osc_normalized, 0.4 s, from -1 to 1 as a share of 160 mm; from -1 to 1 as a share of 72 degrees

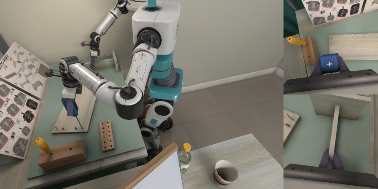R 597 -104 799, 30 17 -94, 50 -87 0, 16. L 376 456 956, 29 12 -95, 38 -93 0, 42. Base. Camera -105 863 1534, 20 -69 -69, -97 -25 -4

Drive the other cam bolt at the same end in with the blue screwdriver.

[0.000, 0.000, 0.000, 0.000, 0.000, 0.000, 1.00, 0.000, 0.000, -0.018, 0.000, 0.000, 0.000, 0.50, 0.000, 0.000, 0.000]
